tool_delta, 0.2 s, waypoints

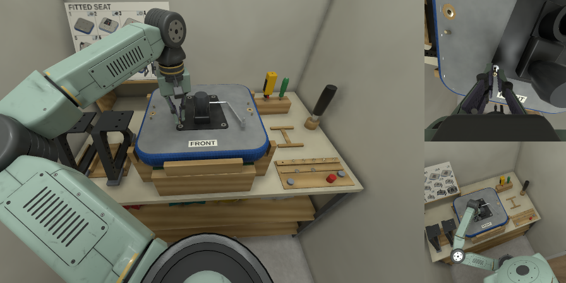R -108 356 446, -2 100 -1, 95 2 31, 7. Base. Head -4 47. Camera 1329, 0 73 68, 100 0 0

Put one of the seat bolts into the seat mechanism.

R499501509498500501498 B500500500 E498499
